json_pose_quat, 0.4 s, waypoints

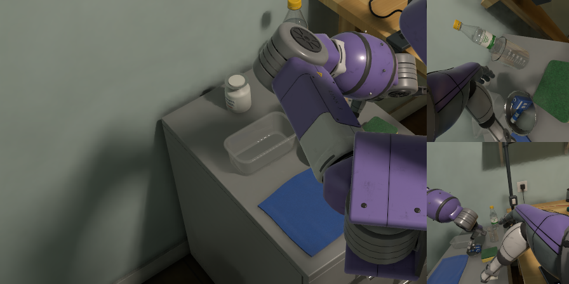R 508 -33 272, -17 74 -65, 86 43 27, 96, tips 15 -12 123, 21 106 124, 4 106 125, -13 107 122. L 578 280 93, -23 37 -90, -84 -54 0, 96, tips 15 24 116, 21 -118 117, 4 -118 118, -13 -119 114. Camera -449 241 1174, 64 19 -74, 18 -98 -10
{"right": {"position": [0.508, -0.033, 0.272], "rotation": [0.276, -0.430, -0.799, -0.317], "gripper": 0.096, "thumb": [0.015, -0.012, 0.123], "index": [0.021, 0.106, 0.124], "middle": [0.004, 0.106, 0.125], "ring": [-0.013, 0.107, 0.122]}, "left": {"position": [0.578, 0.280, 0.093], "rotation": [0.108, -0.854, 0.470, 0.194], "gripper": 0.096, "thumb": [0.015, 0.024, 0.116], "index": [0.021, -0.118, 0.117], "middle": [0.004, -0.118, 0.118], "ring": [-0.013, -0.119, 0.114]}}

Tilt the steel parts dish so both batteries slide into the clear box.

{"left": {"position": [0.577, 0.276, 0.089], "rotation": [0.117, -0.849, 0.470, 0.211], "thumb": [0.015, 0.025, 0.116], "index": [0.021, -0.117, 0.117]}}
